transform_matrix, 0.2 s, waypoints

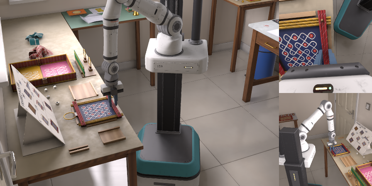R 343 -281 28, -1 0 -100, -48 88 0, 19. Base. Camera 1871 86 1037, -85 -12 -52, -13 99 -2
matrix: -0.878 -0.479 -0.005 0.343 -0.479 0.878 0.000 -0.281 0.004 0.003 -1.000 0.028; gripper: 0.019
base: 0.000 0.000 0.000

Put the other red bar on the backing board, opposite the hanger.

matrix: -0.877 -0.480 -0.006 0.343 -0.480 0.878 0.001 -0.281 0.005 0.004 -1.000 0.028; gripper: 0.031
